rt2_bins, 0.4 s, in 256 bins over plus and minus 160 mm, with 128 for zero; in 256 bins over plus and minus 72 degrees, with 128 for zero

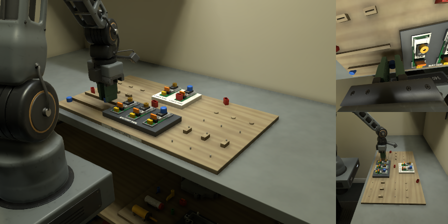R 402 130 54, 1 0 -100, -6 -100 0, 17. Base. Camera -215 -549 426, 72 54 -43, 59 -81 -2

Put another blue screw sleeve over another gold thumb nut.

0 136 83 149 126 120 113 225 128 128 128
